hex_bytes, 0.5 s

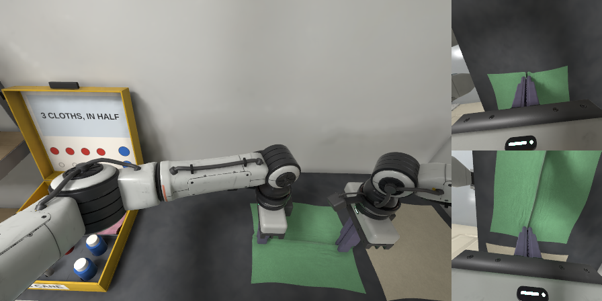R 291 536 254, 1 100 0, 3 0 100, 2. L 93 536 274, 0 100 0, 3 0 100, 2. Base. Head 3 41. Camera 549, 0 66 75, 100 0 0

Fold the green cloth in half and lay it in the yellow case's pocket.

7FF81F6DC800800800FF28017F06E2800800800FE1800800800800800
